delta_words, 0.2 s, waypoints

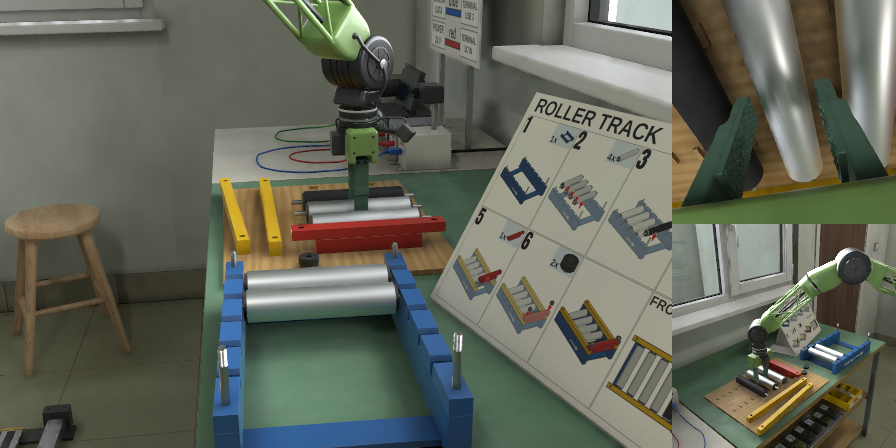R 30 398 1254, -1 100 0, 14 0 -99, 48. Base. Camera 434, -1 32 95, 100 2 0

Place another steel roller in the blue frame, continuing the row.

R down 17 tipaway 0 B500501500
